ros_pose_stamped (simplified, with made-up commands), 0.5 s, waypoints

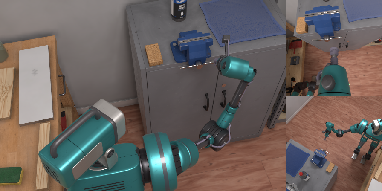R 448 -481 1054, 77 0 -64, 8 -99 9, 40. Camera -401 -102 2069, 59 -6 -80, -18 -98 -6
pose: {position: {x: 0.4480, y: -0.4814, z: 1.0537}, orientation: {x: 0.905, y: 0.055, z: 0.422, w: 0.027}}
gripper: {position: 0.0400}

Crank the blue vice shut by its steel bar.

finished: true
